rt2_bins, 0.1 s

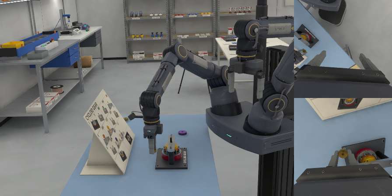R 562 57 92, 1 0 -100, -57 -82 0, 28. L 311 351 382, 0 0 -100, -31 95 0, 110. Base. Camera 1111 1427 775, -35 -89 -29, -92 38 -5

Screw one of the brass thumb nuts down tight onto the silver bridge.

0 114 130 135 128 128 140 212 128 128 128 128 128 128 0 128 128 128
